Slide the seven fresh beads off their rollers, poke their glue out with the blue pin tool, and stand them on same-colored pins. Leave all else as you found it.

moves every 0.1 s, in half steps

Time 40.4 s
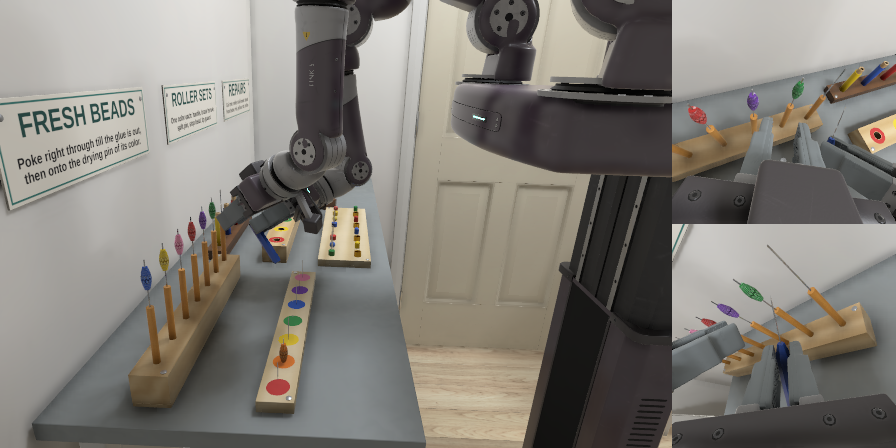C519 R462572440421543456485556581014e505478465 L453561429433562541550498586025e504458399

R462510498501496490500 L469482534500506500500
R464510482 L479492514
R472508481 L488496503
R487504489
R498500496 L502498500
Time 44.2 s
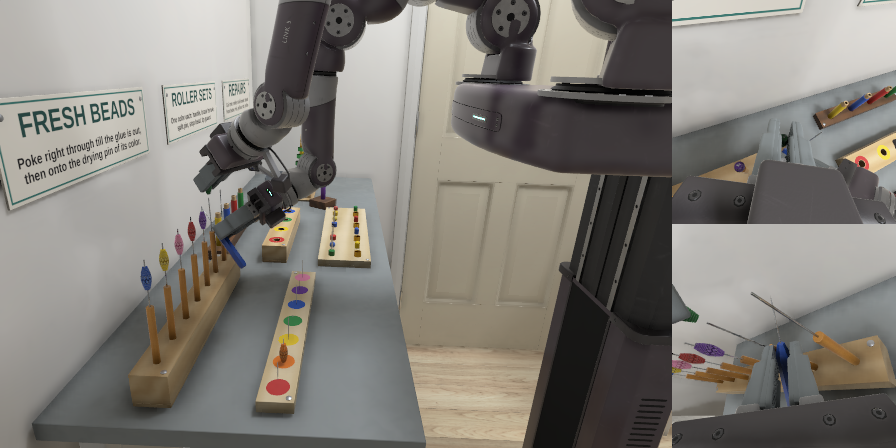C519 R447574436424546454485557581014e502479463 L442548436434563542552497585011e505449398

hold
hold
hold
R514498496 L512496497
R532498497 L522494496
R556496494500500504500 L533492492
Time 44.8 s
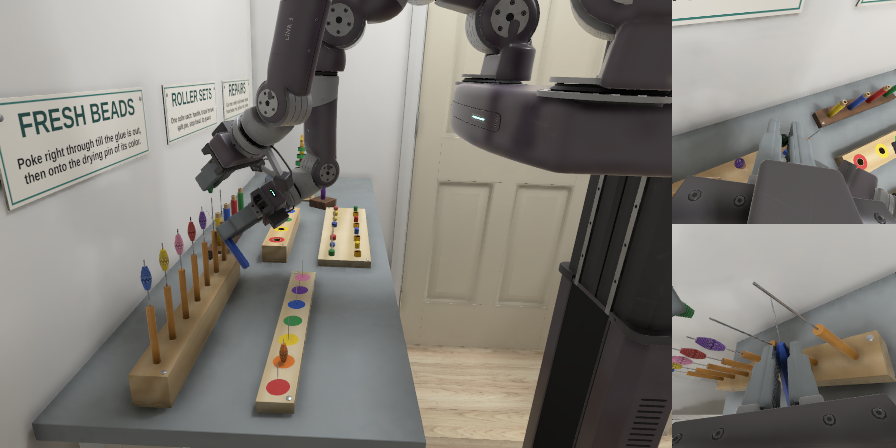C519 R449574436424546454485557581014e503479463 L443548435434563542552497585011e506448398

R567496485501502508500 L543492487496502500500
R558494457500506516500 L547492471488506497500
R541492429499510526500 L545498453479510496500
R531492412501512532500 L540502439475512495500
R526492405502512534500 L537504436473512493500
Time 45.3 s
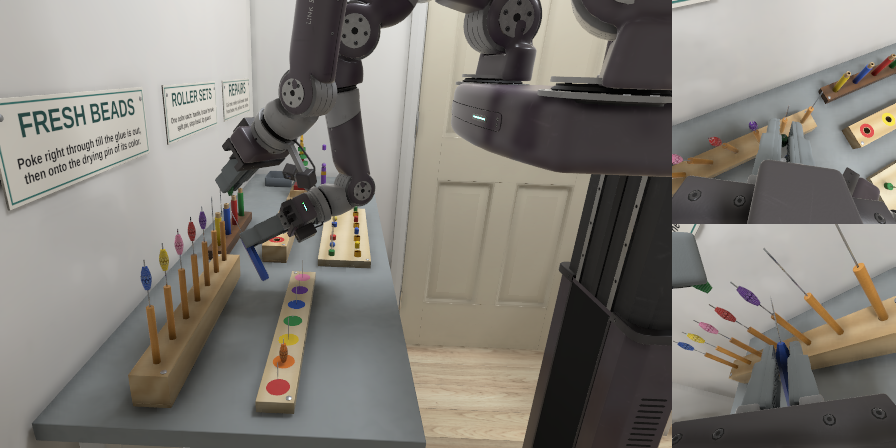C519 R462573424414532460481553582014e507485447 L454547427438569537557507582011e509441396

R526492405500514534500 L537502436473512493500
R526490407500514536500 L539500437471514495500
R528488406500514536500 L541500437471514495500
R528488408500512534500 L540502439473512495500
R524490427501510526500 L533508448477510494500
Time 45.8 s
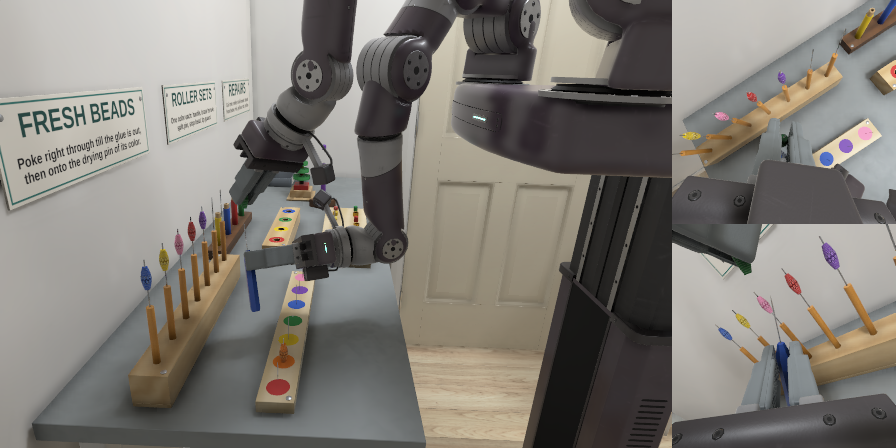C519 R469571399404503471475546585014e524500417 L464548411446580526567523571011e511434389

R516490448500508518500 L522512457481506496500
R507492473499504510500 L511514475
L505514489
R502498502 L504508498
hold
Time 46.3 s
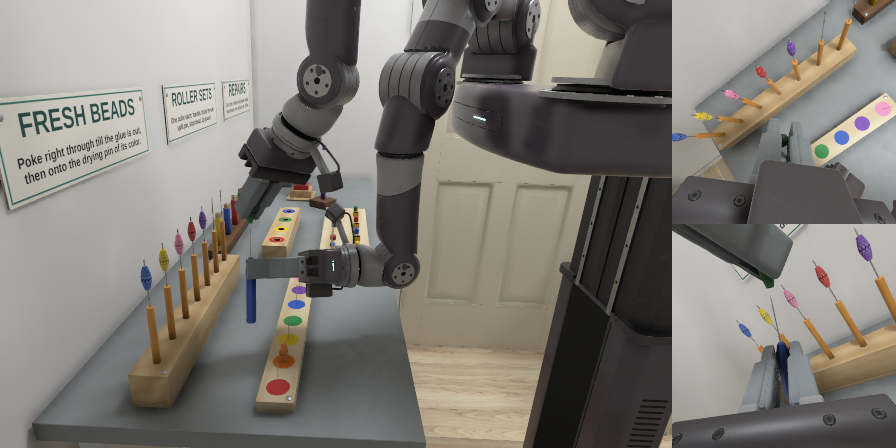C519 R471569392404495474475544586014e530504411 L467551404448583521569527567011e510435388

L504498500500502500500
L502498500
hold
hold
hold
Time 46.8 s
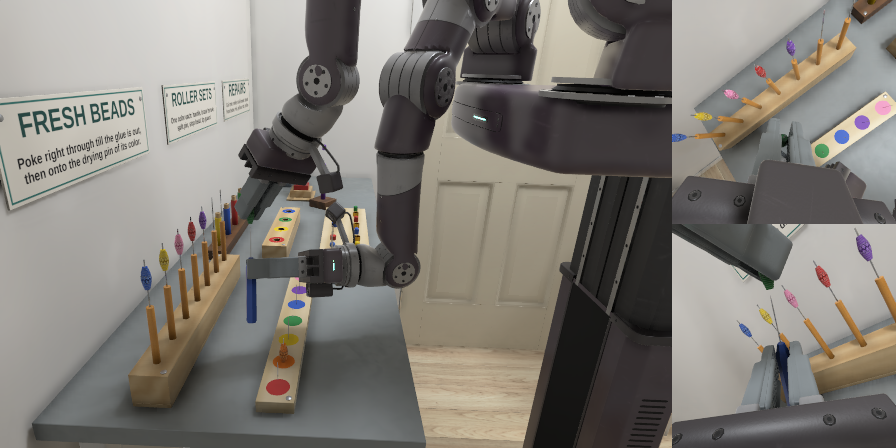C519 R471569392404495474475544586014e530504411 L467551404448583521570527566011e510435387

R502498504 L502498504
L503498506
R502498504
hold
hold
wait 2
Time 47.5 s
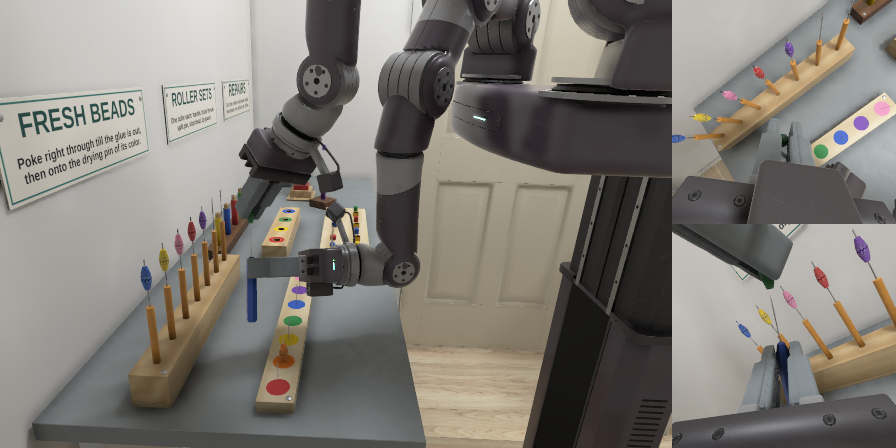C519 R471569393404495474475544586014e530504411 L467551405448583521570527566011e510435388

L504500498
L504500498498500502500
L504502498
hold
L502502498
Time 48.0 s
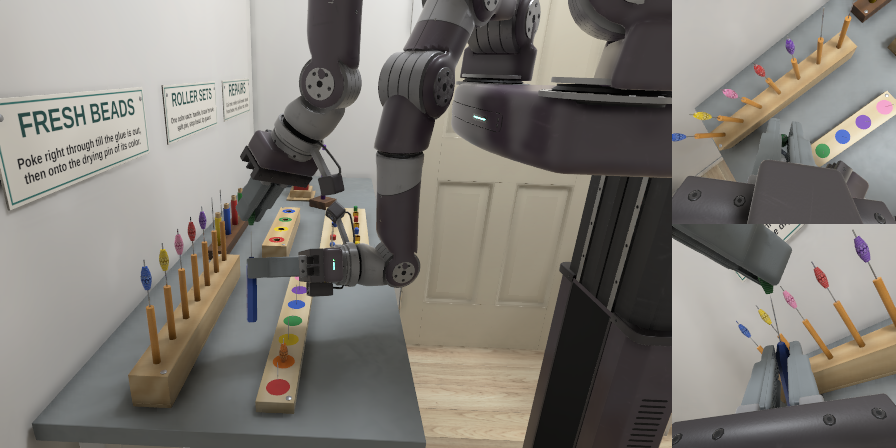C519 R471569393404495474475544586014e530504411 L467552404447582521570528566011e510436388

L502504498
L502504498
L502502498
L504502500
L504502500
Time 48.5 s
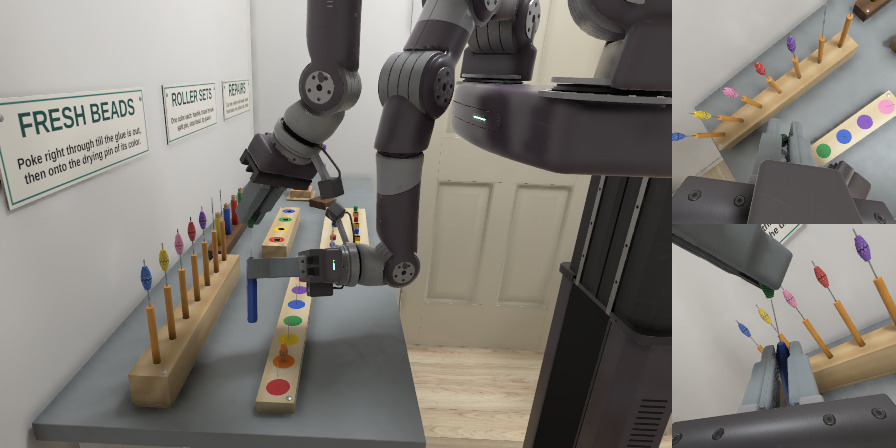C519 R471569393404495474474544586014e530504411 L467553403447582521570528566011e509437388

hold
hold
L502500500
hold
L502500500
hold
L504502500
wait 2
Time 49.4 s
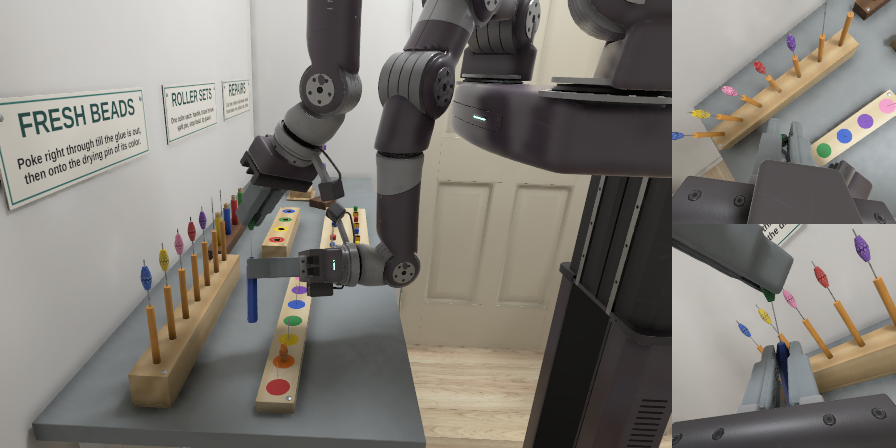C519 R471569393404495474474544586014e530504411 L468553403447582521570528566011e509437388

L502502500
hold
L502502498
hold
hold
L504502500
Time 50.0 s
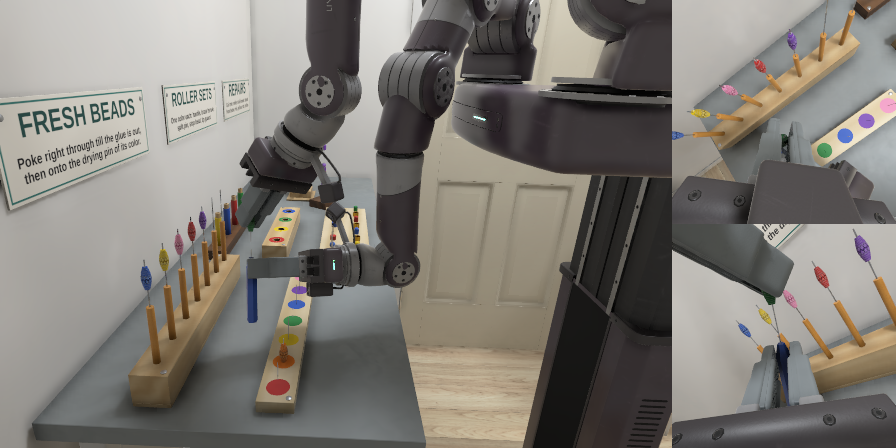C519 R471569392404495474474544586014e530504411 L467554403447582521570528566011e508438387

hold
L504502500
hold
L502502500
hold
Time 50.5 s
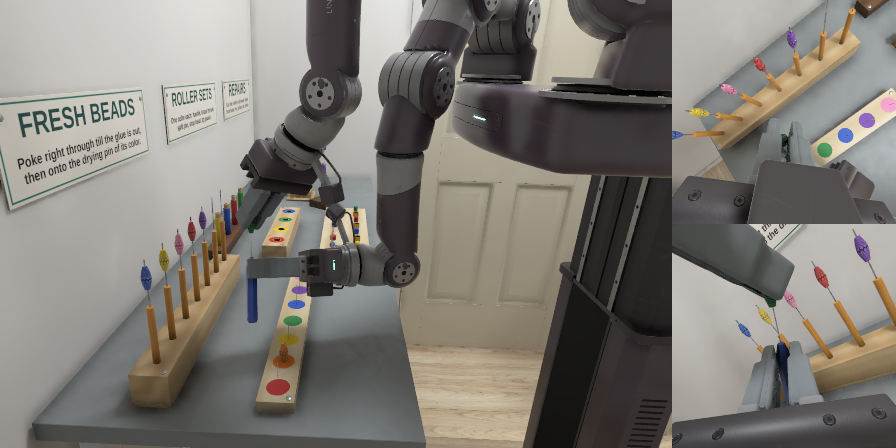C519 R471569393404495474474544586014e530504411 L468554403447582521570528566011e508438387

L502502500
L504502500
L504502498
hold
hold
